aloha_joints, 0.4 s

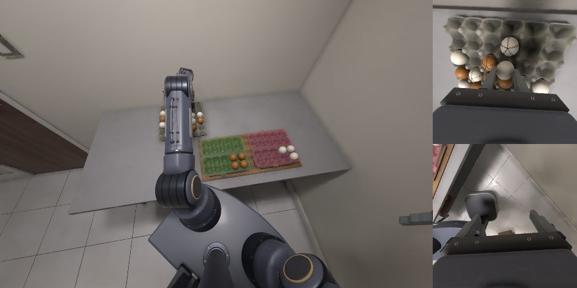R joints 19 -5 0 100 -19 79 -17, 326 -396 1156, 0 0 -100, 0 -100 0, 110. L joints 31 59 -21 43 -11 68 8, 492 625 886, -16 16 -97, 67 -70 -22, 38. Torso joints 569. Base. Head 35 58. Camera 29 41 1568, 43 30 -85, 57 -82 0
[0.544, 1.037, -0.363, 0.744, -0.195, 1.182, 0.145, 0.34, 0.338, -0.090, -0.006, 1.742, -0.335, 1.379, -0.298, 1.00, 0.569, 0.000, 0.000, 0.000, 0.611, 1.013]

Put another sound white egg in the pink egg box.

[0.377, 0.840, -0.381, 1.002, -0.251, 1.154, 0.165, 0.32, 0.338, -0.090, -0.006, 1.742, -0.334, 1.379, -0.298, 1.00, 0.569, 0.000, 0.000, 0.000, 0.610, 1.013]
